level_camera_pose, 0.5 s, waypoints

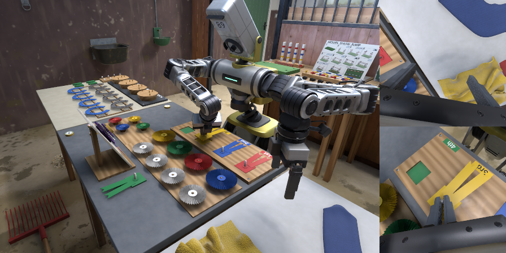R 61 479 892, -6 81 58, 99 -1 11, 6. L 240 395 484, 0 100 0, -5 0 -100, 110. Base. Camera 537, 0 45 89, 100 0 0
R515620473494581558599499511006 L560599371500600500495500400110 B500500500

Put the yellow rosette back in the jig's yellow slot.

R515624473495579562599498511000
